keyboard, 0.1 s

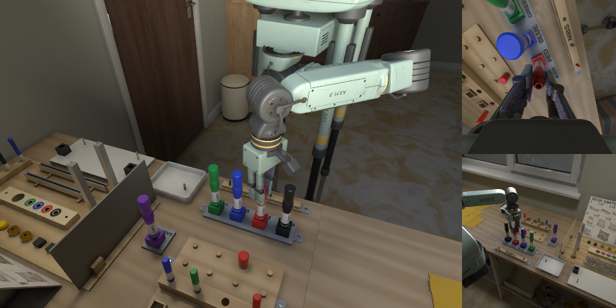R 65 481 462, 0 100 0, 76 0 65, 23. Base. Camera 1355, -1 62 79, 100 2 0

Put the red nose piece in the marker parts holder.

> q11 x23
